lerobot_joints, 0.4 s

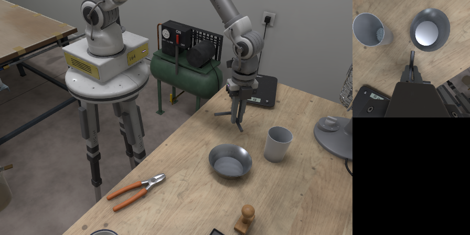R joints -11 46 -13 87 10 46 38, 582 13 97, 4 -4 -100, -69 -73 0, 10. Torso joints 400. Camera 824 -634 670, -45 61 -65, 80 60 0
{"j1.pos": -11.0, "j2.pos": 45.8, "j3.pos": -13.0, "j4.pos": 87.4, "j5.pos": 10.0, "j6.pos": 45.7, "j7.pos": 38.5, "grip.pos": 12, "t1.pos": 399.7}

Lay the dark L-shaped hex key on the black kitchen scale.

{"j1.pos": -21.7, "j2.pos": 45.6, "j3.pos": -12.8, "j4.pos": 87.8, "j5.pos": 9.8, "j6.pos": 46.0, "j7.pos": 48.0, "grip.pos": 0, "t1.pos": 399.7}
